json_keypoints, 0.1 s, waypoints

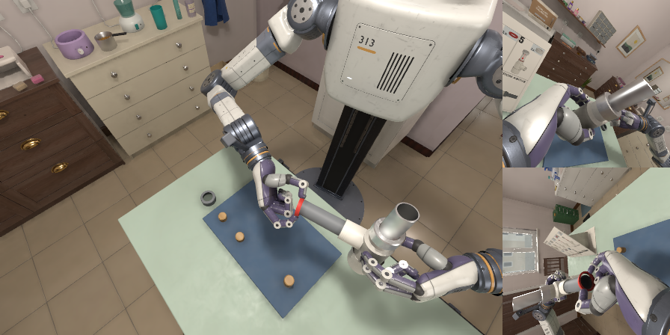R 499 11 1068, -8 99 9, 76 12 -64, 21, tips 17 22 106, 17 72 108, 6 45 64, -10 42 57, -22 41 52. L 500 156 1079, -14 -96 -23, -99 12 8, 44, tips 7 -16 124, 25 -73 125, 7 -76 125, -10 -42 56, -22 -41 51. Base. Camera 720 55 1529, -44 -35 -83, -57 82 -4
{"right": {"points": [508.6, -108.3, 1057.7, 483.3, 8.4, 1081.5, 514.9, 13.3, 1055.2], "thumb": [16.7, 21.9, 105.9], "index": [17.1, 71.9, 107.7], "middle": [6.2, 44.6, 64.0], "ring": [-10.3, 42.2, 57.5], "little": [-21.7, 41.2, 52.3]}, "left": {"points": [516.7, 271.8, 1106.8, 468.5, 160.1, 1081.9, 531.8, 152.2, 1076.9], "thumb": [7.5, -15.8, 123.6], "index": [24.7, -73.4, 125.3], "middle": [6.7, -76.2, 125.2], "ring": [-9.9, -42.4, 55.9], "little": [-21.7, -41.4, 50.7]}, "base": [0.0, 0.0, 0.000]}

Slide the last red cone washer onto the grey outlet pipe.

{"right": {"points": [505.9, -100.5, 1061.4, 490.5, 18.3, 1076.9, 510.8, 20.2, 1059.8], "thumb": [17.5, 25.0, 104.8], "index": [16.8, 67.6, 106.6], "middle": [6.2, 44.7, 64.0], "ring": [-9.7, 41.0, 57.7], "little": [-21.2, 41.2, 52.3]}, "left": {"points": [517.1, 271.5, 1108.3, 476.0, 159.2, 1081.6, 524.5, 153.2, 1077.4], "thumb": [16.6, -56.7, 110.6], "index": [21.3, -55.3, 120.1], "middle": [5.3, -55.9, 118.2], "ring": [-10.0, -42.7, 55.9], "little": [-21.0, -40.6, 51.1]}}
